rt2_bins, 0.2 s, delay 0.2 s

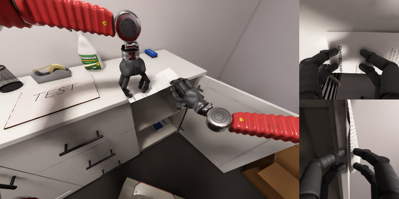R 616 15 824, 71 70 0, 0 0 100, 16, tips 18 -16 147, 18 16 146, -18 16 147, -18 -16 147. L 511 180 835, 0 0 -100, 70 -71 0, 45, tips 18 30 146, 18 -31 147, -18 -32 147, -18 31 147. Head 16 44. Camera 190 22 1119, 69 20 -70, 28 -96 0

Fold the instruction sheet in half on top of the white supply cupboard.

0 128 127 128 128 128 128 223 128 128 128 128 128 128 128 128 128 128 128 128 128 128 128 128 128 128 163 128 128 128 128 128 128 128 129 127 128 127 128 128 128
